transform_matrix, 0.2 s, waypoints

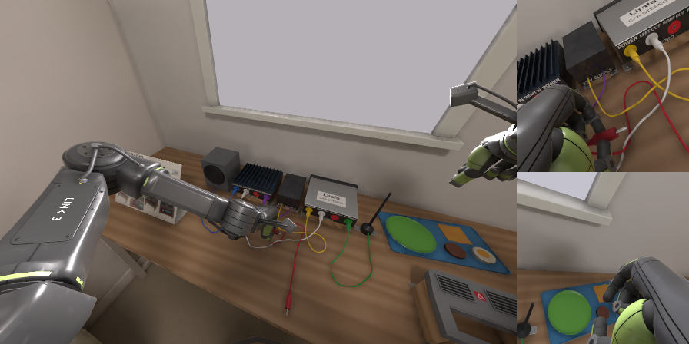R 462 -343 1032, 17 4 -99, 71 -70 9, 10, tips 17 29 107, 17 65 108, 6 43 74, -10 40 66, -22 39 59. L 421 33 781, -2 -19 -98, -99 14 -1, 0, tips 18 -36 105, 19 -57 107, 6 -45 62, -10 -43 55, -22 -42 51. Base. Head 11 38. Camera 106 16 1268, 77 15 -61, 19 -98 0
right matrix: 0.683 0.711 0.166 0.462 0.716 -0.697 0.037 -0.343 0.142 0.093 -0.985 1.032; gripper: 0.010; thumb: 0.017 0.029 0.107; index: 0.017 0.065 0.108; middle: 0.006 0.043 0.074; ring: -0.010 0.040 0.066; little: -0.022 0.039 0.059
left matrix: -0.145 -0.989 -0.015 0.421 -0.970 0.145 -0.193 0.033 0.194 -0.013 -0.981 0.781; gripper: 0.000; thumb: 0.018 -0.036 0.105; index: 0.019 -0.057 0.107; middle: 0.006 -0.045 0.062; ring: -0.010 -0.043 0.055; little: -0.022 -0.042 0.051
base: 0.000 0.000 0.000
head: 0.196 0.661

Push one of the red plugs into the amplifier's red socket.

right matrix: 0.683 0.711 0.167 0.462 0.716 -0.697 0.038 -0.343 0.144 0.094 -0.985 1.033; index: 0.017 0.064 0.108; middle: 0.006 0.043 0.073; little: -0.021 0.039 0.059
left matrix: 0.017 -1.000 0.022 0.431 -0.980 -0.021 -0.196 0.043 0.196 -0.018 -0.980 0.781; thumb: 0.021 -0.056 0.093; index: 0.023 -0.037 0.094; middle: 0.006 -0.045 0.063; ring: -0.010 -0.044 0.055; little: -0.021 -0.041 0.051
